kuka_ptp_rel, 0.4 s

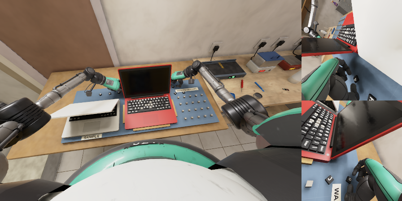R joints 36 26 -27 54 71 -65 -70, 545 -235 876, 0 -1 -100, 45 89 0, 14, tips 17 26 106, 17 68 108, 6 43 75, -10 40 66, -22 39 59. L joints 51 30 -66 50 106 -60 -115, 543 168 878, 31 -9 -95, 29 96 0, 14, tips 18 -26 106, 17 -67 108, 6 -43 74, -10 -40 66, -21 -39 59. Torso joints 420. Base. Head -7 58. Camera 71 -8 1465, 53 -6 -85, -11 -99 0

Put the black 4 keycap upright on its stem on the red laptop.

R: PTP_REL {A1 0.89, A2 -1.46, A3 -0.12, A4 -3.68, A5 0.24, A6 0.83, A7 -2.73}
R: GRIP(9.5)
R: SET_thumb({thumb_x 0.1, thumb_y 2.2, thumb_z -1.5})
R: SET_index({index_x 0.1, index_y -4.8, index_z -1.4})
R: SET_middle({middle_x 0.0, middle_y 0.0, middle_z -2.4})
R: SET_ring({ring_x 0.7, ring_y 0.4, ring_z -1.5})
R: SET_little({little_x 0.8, little_y 0.0, little_z -0.9})
L: PTP_REL {A1 -0.68, A2 -1.44, A3 0.28, A4 -2.04, A5 -0.21, A6 0.85, A7 -0.94}
L: GRIP(9.5)
L: SET_thumb({thumb_x 0.1, thumb_y -1.3, thumb_z -1.0})
L: SET_index({index_x 1.0, index_y 2.8, index_z -1.5})
L: SET_middle({middle_x 0.0, middle_y 0.0, middle_z -1.4})
